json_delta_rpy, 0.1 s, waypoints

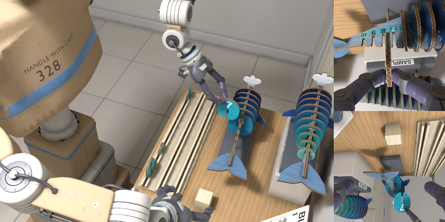R 543 -160 208, 11 74 -67, -99 15 0, 89, tips 0 -53 146, 0 53 146. L 510 188 232, 69 -5 -72, 7 100 0, 0, tips 0 8 145, 0 -9 146. Base. Camera 678 -601 1007, -28 63 -73, 91 41 0

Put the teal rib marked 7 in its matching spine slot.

{"right": {"position": {"x": 0.1, "y": -0.4, "z": 0.2}, "rotation": {"roll": -0.1, "pitch": 0.1, "yaw": -0.1}, "thumb": {"thumb_x": 0.0, "thumb_y": -0.1, "thumb_z": 0.0}, "index": {"index_x": 0.0, "index_y": 0.3, "index_z": 0.0}}, "left": {"position": {"x": 42.9, "y": 2.5, "z": 2.0}, "rotation": {"roll": 0.2, "pitch": -0.1, "yaw": 9.2}, "thumb": {"thumb_x": 0.0, "thumb_y": -11.7, "thumb_z": -5.8}, "index": {"index_x": 0.0, "index_y": 17.7, "index_z": -8.9}}, "base": {"forward": 0.1, "left": 0.1, "turn_left": 0.0}}
